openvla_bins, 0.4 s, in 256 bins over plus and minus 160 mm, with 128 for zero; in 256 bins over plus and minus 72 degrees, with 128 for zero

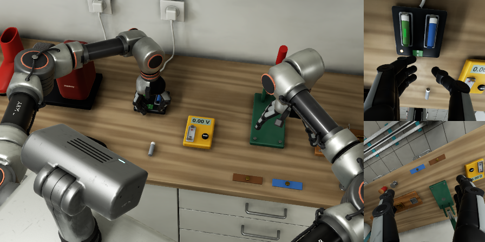R 281 25 1318, 0 63 77, -86 -39 32, 126, tips 0 -75 145, 23 74 147, 0 74 147, -23 74 147. L -96 -47 1621, 0 63 78, 99 13 -10, 31, tips 0 25 145, 23 -26 147, 0 -24 147, -23 -24 147. Camera 1285, -1 -63 -78

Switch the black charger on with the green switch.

128 128 128 128 128 128 255 128 128 128 128 128 128 128 128 128 128 128 128 127 88 79 128 128 128 175 128 146 128 128 113 128 128 110 128 128 110 128
